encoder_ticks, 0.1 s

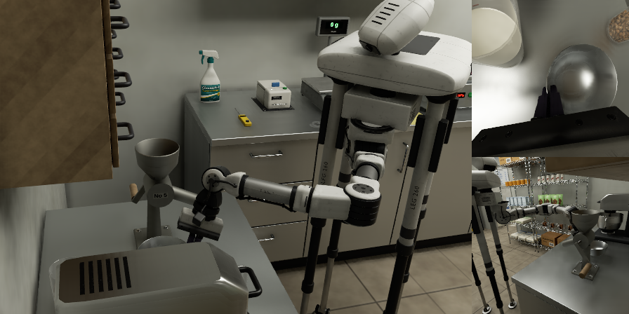R joints -18 93 88 97 107 80 68, 780 -300 64, 38 -13 -92, 46 -83 31, 3. Torso joints 605. Camera 1674 294 884, -80 -42 -44, -48 87 5
1845,3108,3049,3150,3269,2956,2819,3,605

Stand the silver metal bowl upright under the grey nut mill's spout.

1832,3112,3049,3200,3272,2964,2783,0,605
